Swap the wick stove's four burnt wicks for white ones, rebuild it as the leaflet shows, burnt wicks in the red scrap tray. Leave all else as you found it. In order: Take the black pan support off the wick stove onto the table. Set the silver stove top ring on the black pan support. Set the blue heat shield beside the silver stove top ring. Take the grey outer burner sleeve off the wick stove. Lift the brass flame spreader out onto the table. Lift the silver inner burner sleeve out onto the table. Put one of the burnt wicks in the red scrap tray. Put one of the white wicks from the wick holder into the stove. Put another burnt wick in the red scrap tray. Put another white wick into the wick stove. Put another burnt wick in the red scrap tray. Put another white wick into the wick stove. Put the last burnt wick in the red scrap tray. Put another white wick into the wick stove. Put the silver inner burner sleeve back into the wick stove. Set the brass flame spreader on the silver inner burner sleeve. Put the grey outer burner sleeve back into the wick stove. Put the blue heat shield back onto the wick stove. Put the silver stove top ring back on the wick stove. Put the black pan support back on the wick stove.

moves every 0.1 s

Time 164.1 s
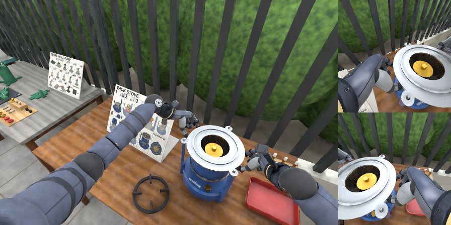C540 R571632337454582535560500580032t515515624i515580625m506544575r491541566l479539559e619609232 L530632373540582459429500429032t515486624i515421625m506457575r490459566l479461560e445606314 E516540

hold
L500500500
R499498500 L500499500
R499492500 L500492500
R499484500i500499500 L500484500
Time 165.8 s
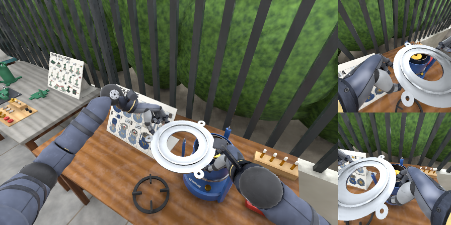C540 R536615326454582534560500580033t514514625i515579625m506544575r491541566l479539559e605614250 L495615361541582460430500429033t514486624i515421626m506457575r490459566l479461560e416604305 E516540

R462510488500499500500 L463510488t502499500i501501499
R464515489t502502499 L465515488
R468520490 L469520489
R472524491i500499499 L472523490499499500500t502499500
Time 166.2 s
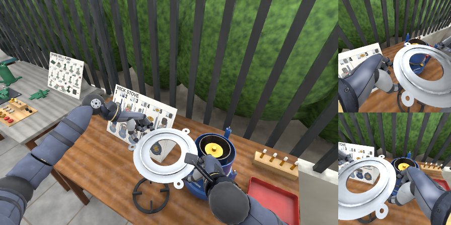C540 R522622322454582534559500581032t514515624i515580626m506544575r491541566l479539559e594620252 L480622357541582460430500428032t515486624i515421625m506457575r490459566l479461560e405604295 E516540

R475528493t503501500i501499499e486510494 L476528491
R477531493 L478531492
R481534494500499500500 L482534493t502499500i500499500
R484536495 L485537494
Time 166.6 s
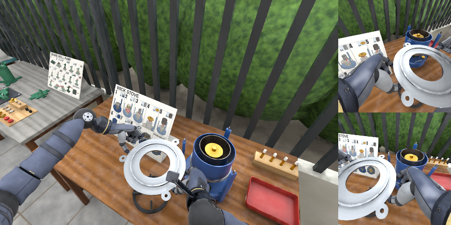C540 R514634319454582534559500581032t515515624i515579625m506544575r491541566l479539559e588625248 L472633354541582460431500428032t515486624i515421625m506457575r490459566l479461560e400606287 E516540

R487538496e495507488 L488539495
R489538496t502500500e496506489 L490540496
R492539497e496505489 L492541497
R493540498e496505489 L493541497
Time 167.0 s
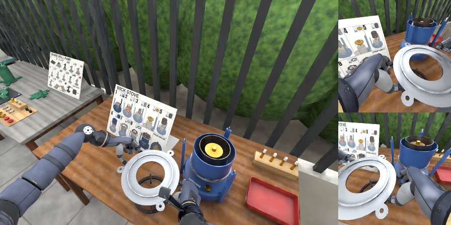C540 R508653318454582534558500581032t515514624i515579625m506544575r491541566l479539559e586628243 L466652352542582460431500428033t515486624i515420625m506457575r490459566l479461560e401610282 E516540

R495540498t502500501e496505490 L495541497501499500500i500501501
R496539498e496505491 L497542497
R497538499500499500500 L498541498500499501500
R499536500 L499537499
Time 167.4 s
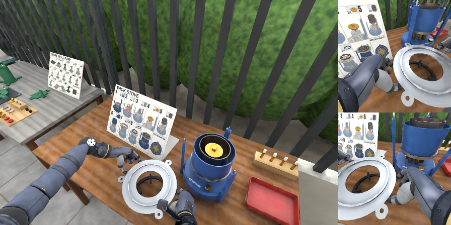C540 R507669317453582533558500582033t515514625i515579625m506544575r491541566l479539559e584630239 L464669352542582460432500427032t515486624i515420626m506457575r490459566l479461560e405615280 E516540

R500529500 L501530499
R500519500 L502521499t502499501
R500509499 L501511499
R500503499t502501499 Li500501499
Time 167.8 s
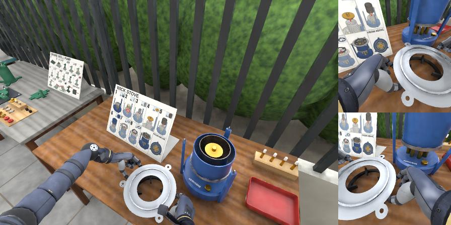C540 R507677317453582533558500582033t515514625i515579625m506544575r491541566l479539559e583631237 L464677352542582461432500427033t515486625i515421626m506457575r490459566l479461560e409618280 E516540

hold
hold
Ri500500501
L501500500t503499499i501500500
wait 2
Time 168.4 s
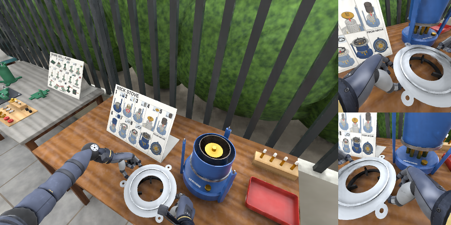C540 R507677317453582533558500582033t515514624i515580626m506544575r491541566l479539559e583631237 L465677352542582461432500427032t516485624i515421625m506457575r490459566l479461560e409618280 E516540

Ri500499499
Lt502500500
Li500499500
R499502501498500501500t501501501 L500502500499500501500t501500500
R499505501497500502500e501498505 L500505501498500502500
R500510501 L500511501498500501500
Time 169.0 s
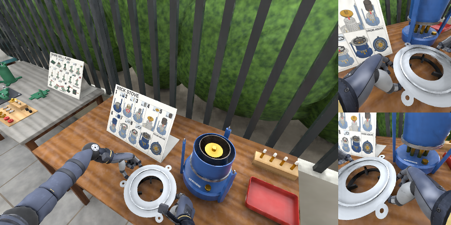C540 R506678317452582531558502582032t515514625i515579625m506544575r491541566l479539559e583630238 L464678352541582459431498427032t515485624i515421625m506457575r490459566l479461560e410618282 E516540

R500515500 L501516500
R500515500 L501515499i500500501
R500510500t502500500 L500510499
R500505500 L500505499
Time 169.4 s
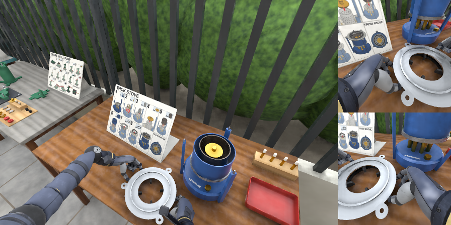C540 R507684317452582531558503582032t515515625i515579625m506544575r491541566l479539559e581631237 L465684352541581458431497427032t515485624i515420626m506457575r490459566l479461560e413619283 E516540

R500502499 L500502500i500501500
R503500497 L497500503t499500501
R506500495t499500499 L494500506t499500500
R509500494 L492499507
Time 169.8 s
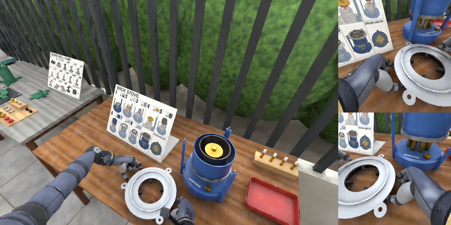C540 R507684317452582531558503582032t517515625i515579625m506544575r491541566l479539559e582631236 L464684352541582459431497427032t516486625i515421626m506457575r490459566l479461560e414619284 E516540

R509500494 L493500507
R506500496 L495500505
hold
hold
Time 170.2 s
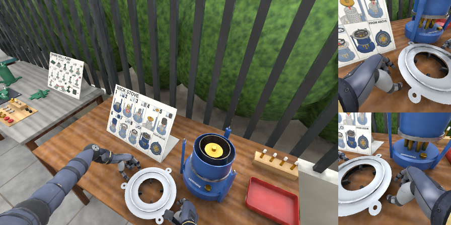C540 R510684315452582531558503582032t515515624i515579625m506544575r491541566l479539559e585631235 L461684355541582459432497427032t515485624i515421626m506457575r490459566l479461560e414618286 E516540

hold
R501490500e505498504 L500488500
R501477500e507496505 L500474500
R501462500t500505500i501495500m500500499e508495506 L501459500501500501500t500495500i501505499m500500499l500500499
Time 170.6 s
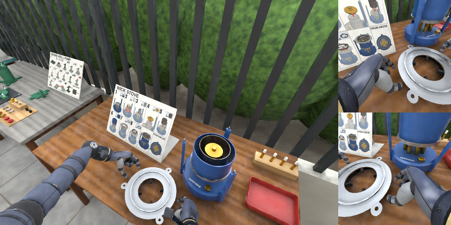C540 R510678315452582531558503582032t515515624i515579625m506544575r491541566l479539559e586630236 L461677355540582459432497427032t515485624i515421626m506457575r490459566l479461560e411617284 E516540

R501452501499501499500t499502500i500498500e506495509 L503449500501500501500t500498500i500503499l500499500
R503448502499501498500t500506500i501494500e505495512 L506444500501500501500t500494500i500506499l500500499
R505448503499500497500t500499500i500501500e504494515 L510444502502500501500t499500500i499499500l500500501e481483503
R510449505499500497500m500500501e505493517 L516447503502501501500
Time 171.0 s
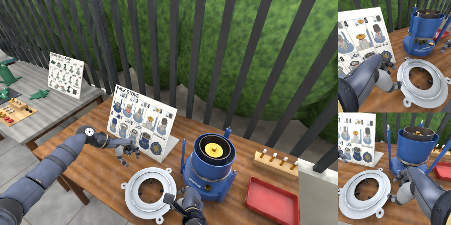C540 R512656316455584530558502581026t515518624i516575625m506544574r491541566l479539559e589628240 L465654356538584462432498427026t515481624i515425625m506457574r490459566l479461560e402611283 E516540

R514449507498501498500e506491518 L521449504502501501500t500502500m500500501
R519452509498501498500e508489519 L528452505501501501500
R523455510499501498500e511487519 L534455507502500501500
R529460512499501497500 L540462508502500501500
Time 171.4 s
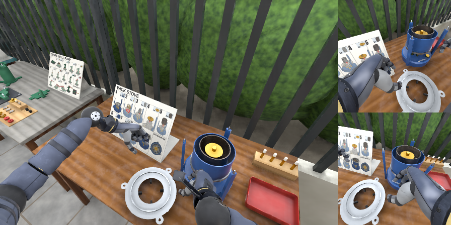C540 R521635319458586530560502580029t515516624i515577625m506544575r491541566l479539559e593623248 L477634358536586464431498428028t515483624i515423625m506457575r490459566l479461560e403606290 E516540

R535464515 L544467509502500502500
R539470517499500498500 L548473509502501502500
R543475518498501497500 L551477510502501501500
R545479518498501497500e528479503 L552482510502500501500
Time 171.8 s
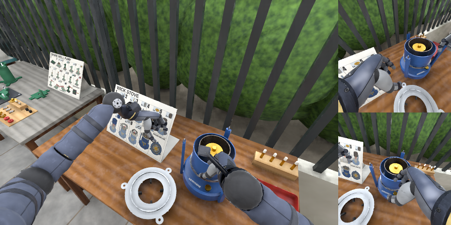C540 R538623326462588528561501579029t515516624i515577625m506544575r491541566l479539559e602616252 L498623362534588465430498428028t515483624i515423625m506457575r490459566l479461560e414606302 E516540

R546483519499501498500e529478499 L553486510502500501500
R547488520499501498500 L555489510503500501500
R548492520499501498500 L555492510503500502500
R544499518499501498500 L552499510
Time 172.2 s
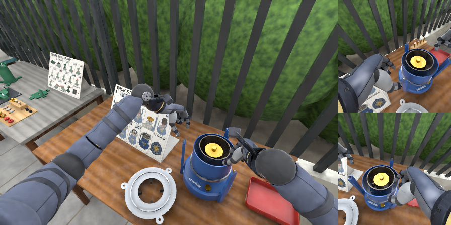C540 R559619335464590527562501579029t515516624i515577625m506544575r491541566l479539559e613607250 L521619367531589468430499429028t515483624i515423625m506457575r490459566l479461560e432604312 E516540

R538507515499501498500 L547507509502500501500
R524515510500500498500 L533515506502500501500
R512518505500500498500 L517518503502500501500
R504513501 L505513501
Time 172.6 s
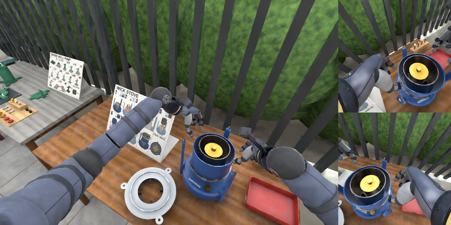C540 R567624338467591526562500579029t515516624i515577625m506544575r491541566l479539559e617606246 L533624369530591469430499429028t515483624i515423625m506457575r490459566l479461560e444604315 E516540

R500504500 L500505500
hold
hold
hold
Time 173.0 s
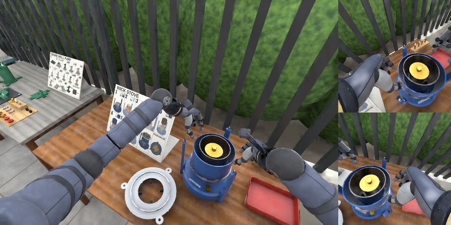C540 R568625338467591526562500578029t515516624i515577625m506544575r491541566l479539559e617606245 L533625369530591470430499429028t515483624i515423625m506457575r490459566l479461560e445604315 E516540

hold
hold
R500508501 L500508501
R501516502e500502496 L500516502
R500521501 L501522501
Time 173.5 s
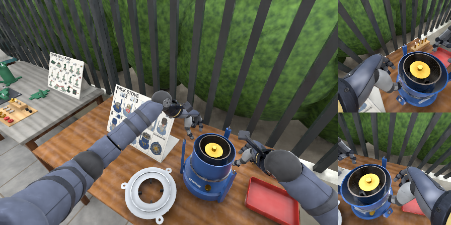C540 R568627339467591526562500578029t515516624i515577625m506544575r491541566l479539559e617607245 L533628370530591470430499429028t515483624i515423625m506457575r490459566l479461560e445605314 E516540

R499521501 L502521499
R496516502 L503516496
R494509504 L504509495
R494504504 L505504495
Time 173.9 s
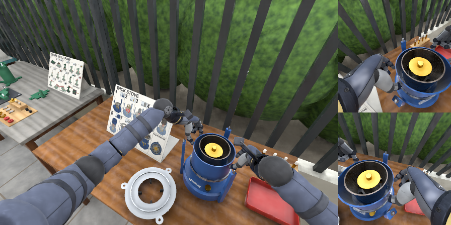C540 R567635340467591526562500578029t515516624i515577625m506544575r491541566l479539559e615609244 L534636369530591470430499429028t515483624i515423625m506457575r490459566l479461560e446608312 E516540

R495502504 L505501495
R496501503t501504500i500497500m500500499
Rt502509500i501492500m500500497r500500498l500501498 L504501497i501501501
Rt503511499i502490499r500500497l501501497 Li502501501
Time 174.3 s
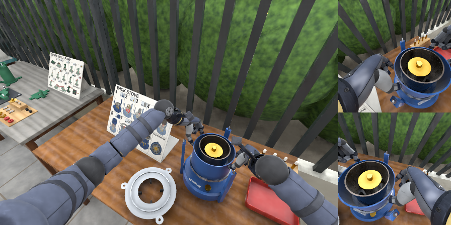C540 R566636341468591526562500578030t512516624i514577625m506544574r491541565l478539559e614609245 L535636368530591471430500428029t513484624i514423625m506457575r490459566l479461560e446608312 E516540

Rm500500497 Lt503499501
R496499502t504506500i502494500m500500497r499500497l501501498 L503499497t504499500
R496492502t503503500i501496500m500500497r499500497l500500498 L503493497t504499501
R496483501t504500500i501499500m500500497 L503484497t505498500i502502500
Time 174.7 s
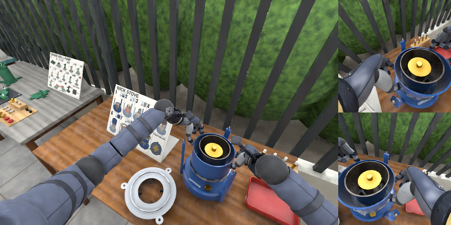C540 R566636341468591526563500578024t511520624i514574625m506544570r490541562l479540556e614609245 L535635368529591471431499428030t512484624i514422626m506457575r490459566l479461560e446608312 E516540

R496471501t504500500i501500500r500501499 L504472496500501499500
R496463501t504500500m500500501r500501501l500500501e504488514 L504463496t506498500
R496458501t504499501r500500502l500500502e504485517 L504459496t507497500
R497456502i501501501m500500503r500500502 L504457497i502502500
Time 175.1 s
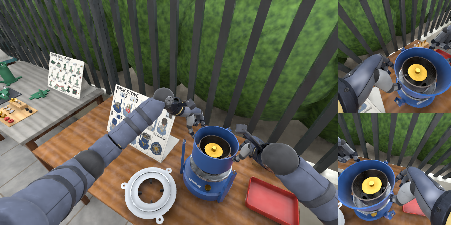C540 R566621341468591526563500578026t511519624i514575625m506544569r490541561l478540556e616605250 L535621368530591471430500428030t513484624i515423626m506457575r490459566l479461560e446603315 E516540

R496456502r500499502l501500502 L503457497t507497500
R494458501m500500502r500500502 L501458496t508497500
R489463499i501500500m500500502 L495464494t508496500i502503499
R481469496t505500500l500500501 L488470491
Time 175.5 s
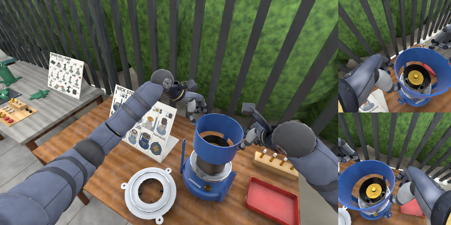C540 R565605340468591526563500578027t510518624i514576626m506544571r490541564l479540558e615599257 L533605368530591471430500428030t514484624i515423625m506457575r490459566l479461560e446597320 E516540

R471477493r500500501 L478477488t508496500
R462483491m500500501e483496524 L469483486499500499500t505497500i501502500l500500499
R457490489 L464490485t502493499i500505500m500500498r500500499
R456494488 L463494484t502491499i500508500m500500497r500500497l501500497
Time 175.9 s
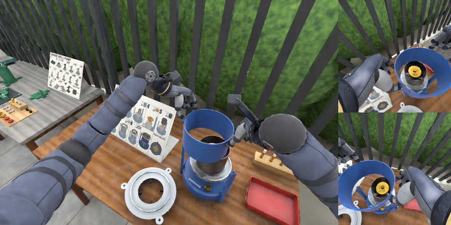C540 R552598336468591526562500578028t509518624i514577625m506543573r490541565l479540558e609598266 L521598363530591471431500428030t513484624i515423625m506457574r490459566l478461560e436597318 E516540

R456497488500498501500 L462498483m500500497
R457499488 L462500483500500500500m500500497r500500497
R457502488 L462502484t504494500i502506500m500500497r500500497l500500497
R457504488e471502518 L463504484499500499500t504496500i502504500m500500497
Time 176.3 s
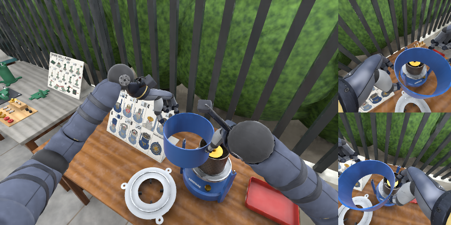C540 R535598331467591525562500579028t510517624i514577625m506543573r490541565l479540558e597600274 L504598358530591472431500427028t511483624i514424625m506457570r490459562l479461557e421599312 E516540

R458507488e477495518 L463508484i501503500r500499498l500499498
R459511489501499500500e483488518 L464512484t504497500i501502500r500499500l500499500
R462516490e486487516 L467517485m500500501r500500501l500500501
R465521490500499501500e488488514 L470522486t505498500i502502500m500500502r500500502l500500502
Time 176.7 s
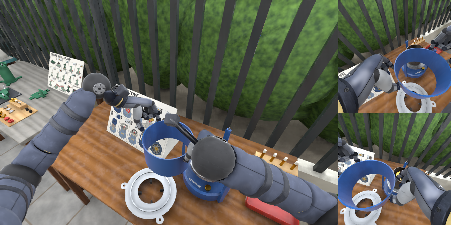C540 R519603326468591526561499579028t510517624i514577625m506543573r490541565l479540558e590597281 L488603353531591472432500427029t510484624i513423626m506457569r490459561l479460555e407600301 E516540

R468526491e489488512 L473527487499500500500m500500503
R472530493500499501500e488497506 L476531488i502502500r500500502l500500502
R476533494e488508500 L480535490m500500502
R480536495 L484537491r500501502
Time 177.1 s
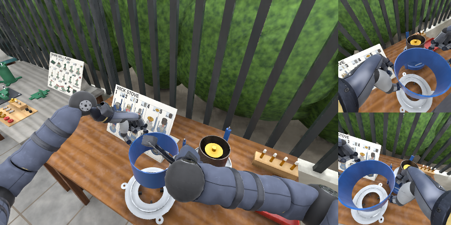C540 R508616323467591525561500579028t510517624i514577625m506543573r490541565l479540558e585596284 L476616349531591471432500426029t511484624i514423626m506457571r490459563l478460557e397602289 E516540

R484538496500499501500 L488539492i501501500
R487539497 L491540493500500500500t504499501m500500501l501500501
R490540498501499500500e496514491 L494541494
R492540499e497517488 L496541494
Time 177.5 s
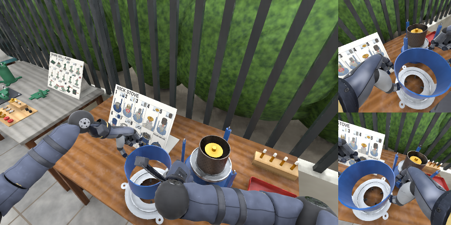C540 R502633321467591525560500580028t510517624i514577625m506543573r490541565l479540558e582603280 L471633347531591472433500426030t511484624i514422625m506457572r490460565l479460558e395606280 E516540

R494539500500499501500 L498541495
R495537500 L500539496
R497529501 L501531496
R498520501501499501500 L502521497500499499500
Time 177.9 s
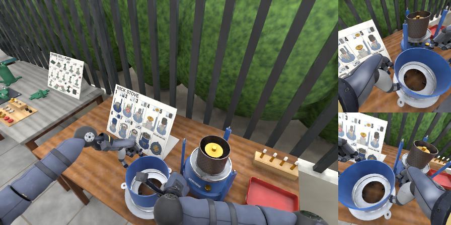C540 R501647321467591524559500580028t510517624i514577625m506543573r490541565l479540558e581609275 L469647347531591472433500426030t511484625i514422625m506457573r490460565l479460559e397610275 E516540

R498510501 L502511497
hold
hold
hold
L503500498499501500500
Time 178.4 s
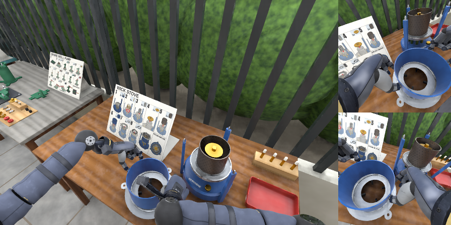C540 R501651321467591524559500581028t510517624i514577625m506543573r490541565l479540558e581610273 L469651347532591472433500425030t511484625i514422625m506457573r490460565l479460559e397611274 E516540

hold
hold
L503500497
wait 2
R499500503 L504502499
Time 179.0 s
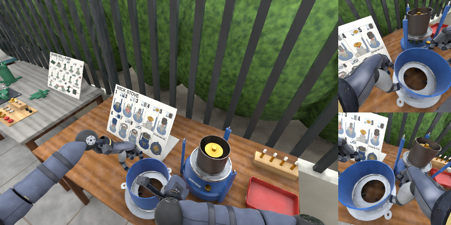C540 R501651321467591524559500581028t510517624i514577625m506543573r490541565l479540558e581610273 L469651347531591472433500426030t511484625i514422625m506457573r490460565l479460559e397611275 E516540

R500503505499500501500 L505506501499500499500
R500509504e499499501 L505511500
R499513502 L504515499
R498512501 L503514498
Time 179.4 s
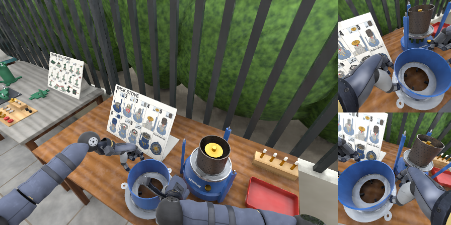C540 R502655322466591523559501581028t510517624i514577625m506543573r490541565l479540558e582611273 L470655347531590471433499426030t511484625i514422625m506457573r490460565l479460559e399612275 E516540

R497509500 L503510497
R497504501 L502505497
R498500501
R501499499 L500501500499500500500
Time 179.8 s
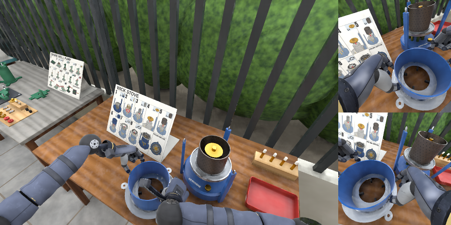C540 R502658322466591524559501581028t511517624i514577625m506543573r490541565l479540558e581612272 L470658348532590471433500426030t511485625i514422625m506457573r490460565l479460559e400613275 E516540

R504499497 L497501502
R506499496 L495500505
R508499495 L494499506
R506500496t501499500m500500501r500500501l500500501 L495499504m500500502r500500501l500501501
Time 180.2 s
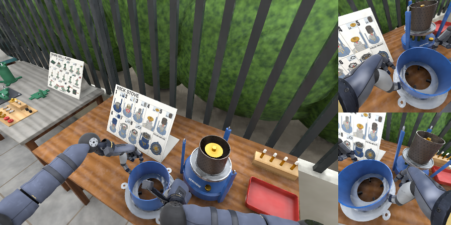C540 R504657320466591524559501581028t515517624i515576626m506543573r490541565l479540558e584612271 L468658349532590470433499426028t514483625i515423626m506457573r490460565l479460559e400613276 E516540

hold
Rm500500501
Rl501499501
R500498500 L500499500
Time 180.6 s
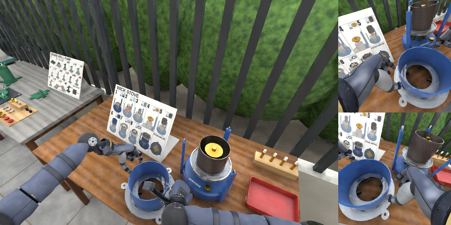C540 R504658320466591524559501581029t515517624i515576626m506543574r490541566l479539560e585612271 L467658350532590470433499426028t514483625i515423626m506457575r490460566l479461559e400613276 E516540

R500489500 L500492500
R500477500500499499500t500496500i500504500e501491509 L500483500
R503464503499496496500t500488500i500512500e504482516 L500473500
R507454507498493494500t500480500i500520500e507475520 L500467500
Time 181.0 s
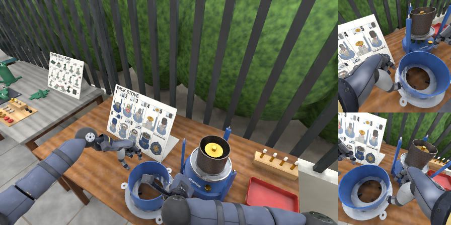C540 R505646320468592522556500583039t515510624i515584626m506543574r490541566l479539560e585608274 L467649350532590471433499426028t515483625i515423626m506457575r490460566l479461559e398611277 E516540

R514453513497491492500t500476499i500524498e512471519 L500470501
R522458518496490492500t500482499i501518498e518468516 L501479500
R529465524496490492500t500490499e524467511 L501489500
R534470527496490491500e526467507
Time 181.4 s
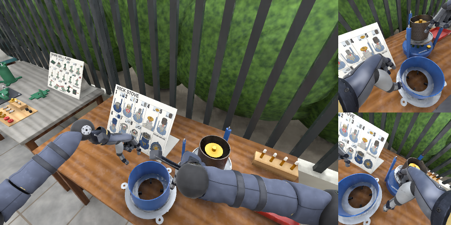C540 R514631327476596514545498589071t515489623i515605624m506543574r490541566l479539560e593595281 L467642350532590471433499426028t515483625i515423626m506457575r490460566l479461559e396607278 E516540

R537476530497490491500t500499500e526469503
R538481531497490492500e526472499 L500500500
R539485531497491492500e523473498
R540487532497491492500e520476497
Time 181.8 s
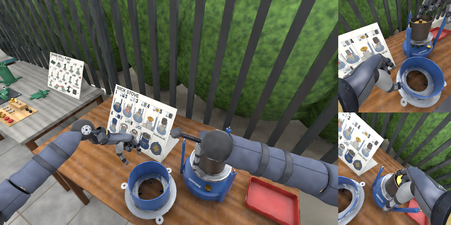C540 R533622341489599505530498596072t515488623i516606624m506543574r490541566l479539560e604582281 L467642350532590470433499426028t515483625i515423626m506457575r490460566l479461559e396607279 E516540

R540490532497490492500
R537494530497490492500
R528502522498493493500
R518508513499495495500
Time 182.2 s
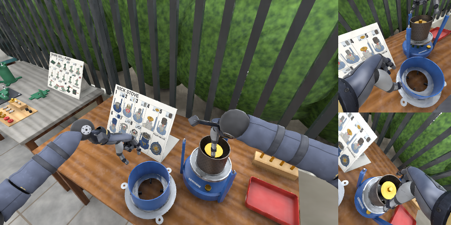C540 R546620352498600500518500598072t515488623i516606624m506543574r490541566l479539560e609576280 L467642350532590470433499426028t515483625i515423626m506457575r490460566l479461559e396607279 E516540

R509507506
hold
R500500500500500500500
R499500500
hold
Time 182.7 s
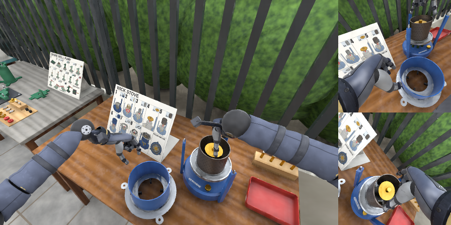C540 R548622353500600500516500599072t515488623i516606624m506543574r490541566l479539560e609576280 L467642350532590470433499426028t515483625i515423626m506457575r490460566l479461559e396607279 E516540

hold
hold
Rt500499500i500501499m500500501
Rt500494497i501508496m499502511r500500503l500500501
Rt498486493i503513493m498527535r498509529l500500515
